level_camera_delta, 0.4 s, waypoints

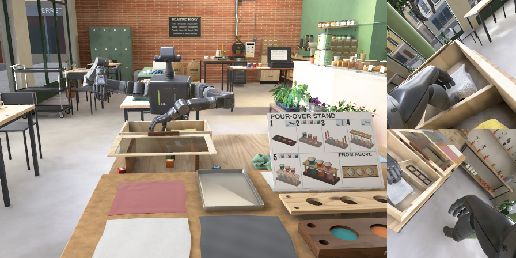R -523 338 1959, 1 100 0, 14 0 -99, 36, tips 15 21 124, 21 72 125, 4 72 125, -13 73 121, -28 75 109. L -216 539 1906, -25 97 -1, 97 25 6, 26, tips 15 -26 125, 21 -67 125, 4 -67 125, -13 -67 122, -28 -70 109. Base. Camera 1391, 0 26 97, 100 0 0

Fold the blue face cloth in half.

R500500500500500500501t500500500i500500500m500500500r500500500l500500500 L534342473505466476510t500504500i500496501m500496501r500495500l500496500
